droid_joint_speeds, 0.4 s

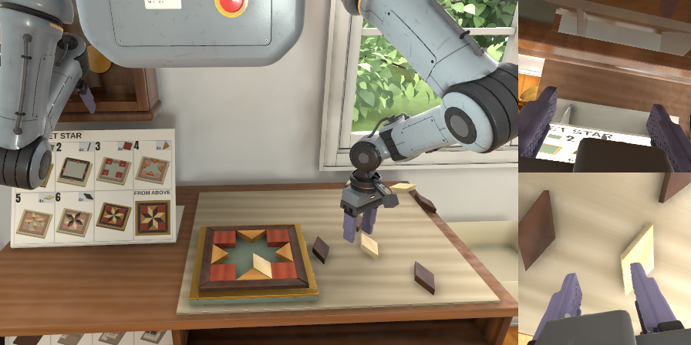R joints -57 25 14 122 -47 -55 24, 91 -345 70, 1 0 -100, 52 -85 0, 52. L joints -18 14 8 144 84 -105 -77, 336 381 323, 56 0 -83, 0 -100 0, 94. Torso joints 567. Base. Camera -678 -65 595, 90 -5 -42, -5 -100 0

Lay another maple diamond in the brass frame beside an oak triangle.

[0.15, 0.07, 0.12, -0.26, -0.13, 0.15, 0.06, 0.44, 0.00, 0.00, 0.00, 0.00, 0.00, 0.00, 0.00, 0.00, 0.000, 0.000, 0.000, 0.000]
